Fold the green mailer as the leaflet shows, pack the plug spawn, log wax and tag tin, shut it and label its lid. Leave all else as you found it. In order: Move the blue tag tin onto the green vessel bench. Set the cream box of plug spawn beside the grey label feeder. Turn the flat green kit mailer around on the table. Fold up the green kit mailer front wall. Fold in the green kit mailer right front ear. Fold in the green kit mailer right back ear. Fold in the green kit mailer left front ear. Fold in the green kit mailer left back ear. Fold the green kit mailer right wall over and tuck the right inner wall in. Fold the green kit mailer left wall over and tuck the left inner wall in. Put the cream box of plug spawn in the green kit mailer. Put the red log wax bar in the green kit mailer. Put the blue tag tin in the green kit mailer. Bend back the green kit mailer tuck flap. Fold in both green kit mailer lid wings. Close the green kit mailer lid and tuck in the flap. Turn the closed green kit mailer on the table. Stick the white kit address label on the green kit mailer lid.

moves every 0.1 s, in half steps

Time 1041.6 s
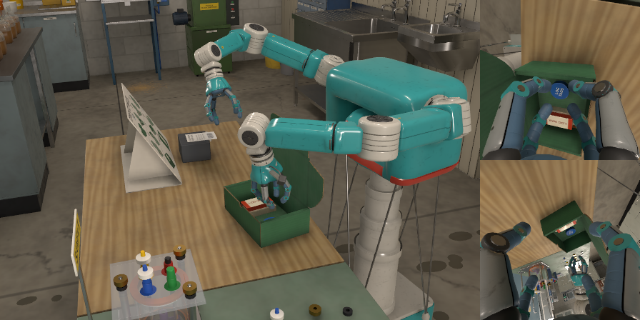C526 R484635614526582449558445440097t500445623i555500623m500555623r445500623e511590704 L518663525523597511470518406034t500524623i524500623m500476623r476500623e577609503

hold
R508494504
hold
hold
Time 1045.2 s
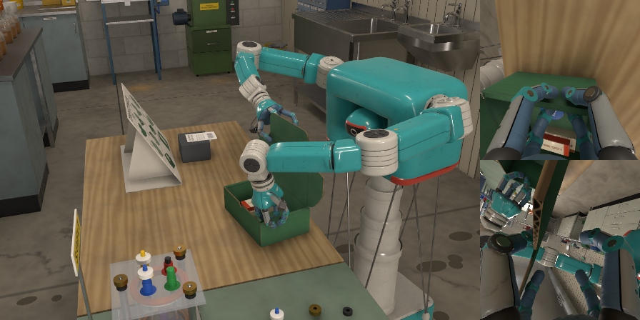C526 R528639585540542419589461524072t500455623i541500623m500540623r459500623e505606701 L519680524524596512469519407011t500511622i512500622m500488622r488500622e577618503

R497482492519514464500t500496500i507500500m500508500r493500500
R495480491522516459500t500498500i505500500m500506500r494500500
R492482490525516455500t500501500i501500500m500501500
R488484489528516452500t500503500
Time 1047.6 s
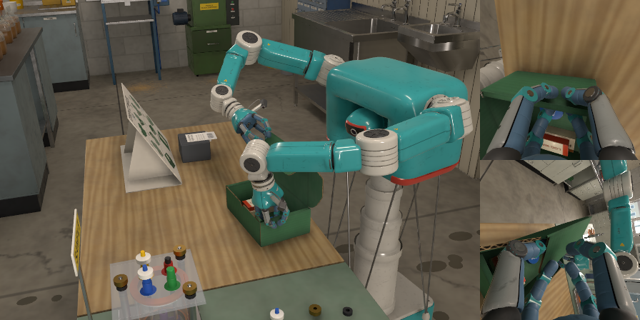C526 R513642578561541432436475428033t500474624i520500622m500520622r487500621e504593679 L519680524524597511468519407010t500511622i512500622m500488622r488500622e577618503

R501506504526514472500t500505498i496500499m500497499r499500501
R504492501489496512500t500502498i502500500m500502500r492500502
R506482500466482541500t500497499i511500501m500511501r483500503
R509480501458476550500t500495500i514500502m500514502r481500503
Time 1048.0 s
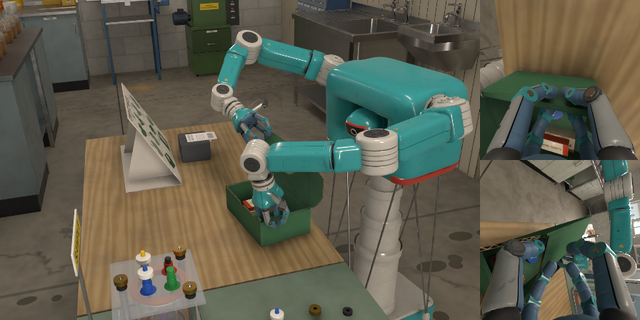C526 R514641578560542432440467427034t500473623i520500622m500521622r485500621e504593679 L519680524524597511468519407010t500511622i512500622m500488622r488500622e577618503

R508482499456476551500r481500502 L501498502
R508484499456474551500t500496500r483500502
R508484499459476548500t500494500i508500500m500507500r482500501
R509486501464480544500t500487499i514500500m500514500r475500499 Lt500477484m500534471r534500471
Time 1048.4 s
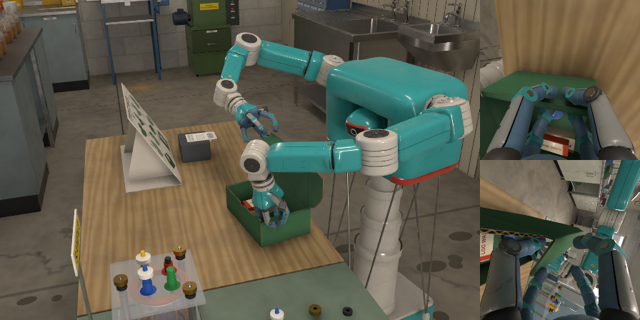C526 R515638578557542429478425438054t500466623i533500623m500533623r464500623e504595683 L519680524524597511468519407010t500511622i512500622m500488622r488500622e577618503

R509488501469482538500t500487500i515500500m500515500r474500498
R511492502473484533500r478500498
R510492505477486531500t500494500r485500498
R511492507479486531500t500498500r493500499
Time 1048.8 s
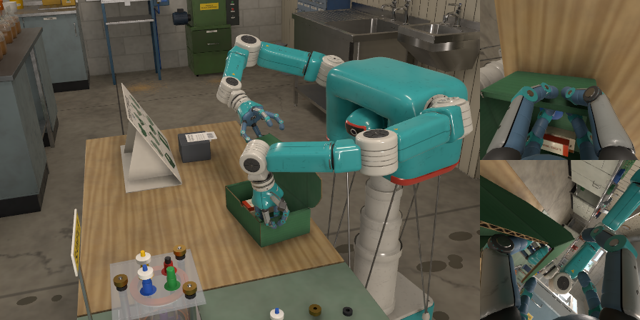C526 R517636578554542427506412453078t500454623i545500623m500546623r441500621e504597686 L519680524524597511468519407010t500511622i512500622m500488622r488500622e577618503

R510490505477486531500r500500501
R510492503476486529500r505500501
R510490505476486529500r508500502
R510490505477486531500r510500502
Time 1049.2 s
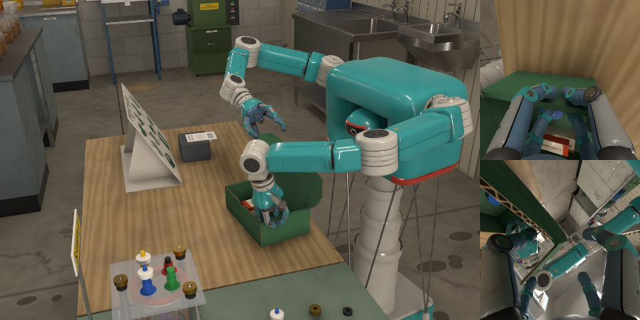C526 R519635579552542426531409471079t500454623i546500623m500546623r444500622e503599689 L519680524524597511468519407010t500511622i512500622m500488622r488500622e577618503

R510490505479486531500r510500502
R511492507478488529500r510500501
R500486517484490522500r508500500
R481476536493496511500r504500500
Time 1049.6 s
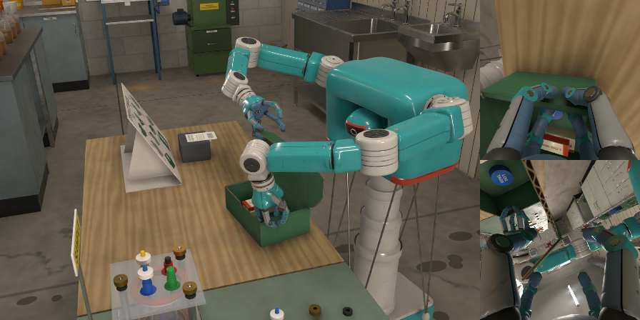C526 R519634581551542425548414485079t500454623i546500623m500546623r454500623e504600692 L519680524523597511468519407010t500511622i512500622m500488622r488500622e577618503

R470470548r501500500
R469470551r499500500
R475478538
R489488518
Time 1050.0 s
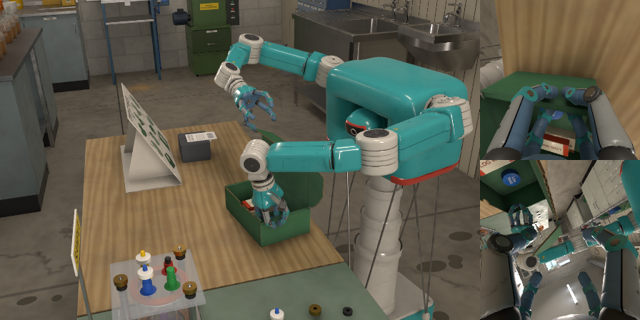C526 R512628591551542424549414485079t500454623i546500623m500546623r454500623e507599700 L519680524523597511469518407010t500511622i512500622m500488622r488500622e577618503

hold
hold
hold
hold
R491494522510494516500t500504500i496500500m500496500r504500500 Lt500482489i474500481m500528480r528500480
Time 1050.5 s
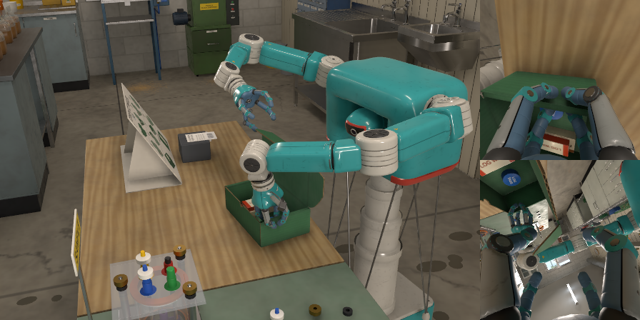C526 R513628591551542425549414486079t500454623i546500623m500546623r454500623e507599701 L519680524524597511469519407010t500511622i512500622m500488622r488500622e577618503

R481490543520488533500t500512500i488500500m500488500r512500500 Lt500494497i490500495m500511495r511500495
R479488550523486541500t500512500i488500500r512500500 Lt500501500i501500500m500499500r499500500
R479490550523488541500t500512500i488500500m500488500r512500500 L501496502t500502500i502500500m500498500r498500500
R478498548524488540500t500513500i488500500m500488500r512500500 Lt500503500i503500500m500497500r497500500
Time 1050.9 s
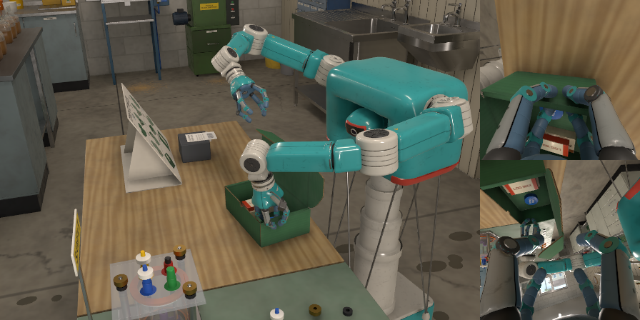C526 R508627601543565437571433479057t500466623i535500623m500536623r465500623e510590703 L519680524523597511469518407015t500514623i514500623m500486623r486500623e577618503

R483506544524488538500t500503499i496500499m500495499r504500499 Lt500503499i504500499m500496499r496500499
R491524529517490530500t500512496i483500494m500482494r518500494 Lt500508500i509500500m500491500r491500500
R498538513510494518500t500504500i495500500m500494500r505500500 Lt500509500i510500500m500491500r490500500
R503530503505496509500t500503501i498500501m500497501 Lt500506501i506500501m500494501r494500501
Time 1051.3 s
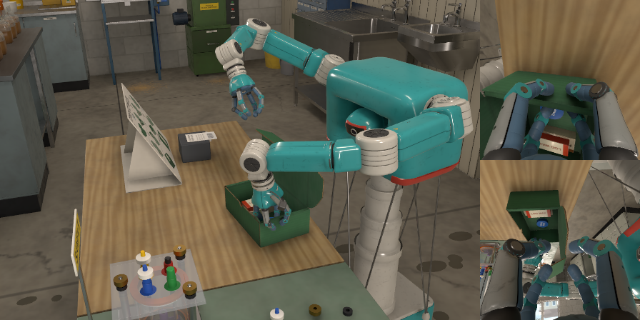C526 R505632608531581450585453477032t500477621i522500620m500522621r478500621e512586704 L519680524523597511469518407028t500521623i521500622m500479623r479500623e576618503

R504514499t500501500i498500500m500498500r502500500 L501498502
R504508499t500513494i481500491m500481491r519500491 L503496503
R504508499t500500501i500500501m500501501r499500501 L503492501t500501500m500499500
R503508497t500497502 L497474499
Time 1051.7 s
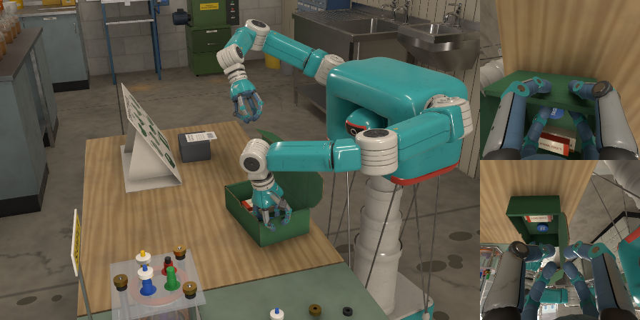C526 R505636608530582451586455477016t500484620i514500618m500513618r487500618e512587703 L519680525523597511469518407034t500524623i524500623m500476623r476500623e576618503

R503506497 L492452496
R504506499 L495438491503500501500i501500500
R504506501m500502500 L507434483504498505500
R504508499 L531434462510498511500
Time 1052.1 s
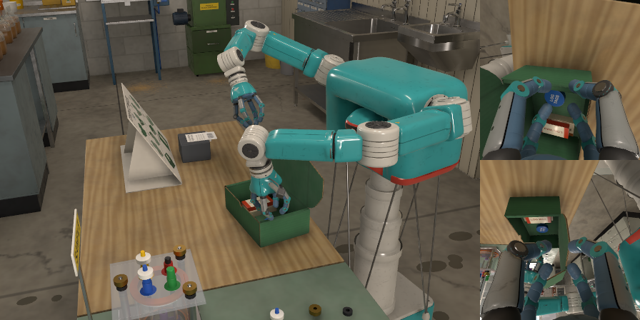C526 R505638607530582451586455477034t500476623i523500623m500524623r476500623e511588703 L518668522522597513469519407035t500524623i524500623m500476623r476500623e578612502

R503506497 L555434445517498519500
R503506497e501496496 L570434434520496523500
R504506499 L577434435521496524500
R504506499 L585434458527494529500
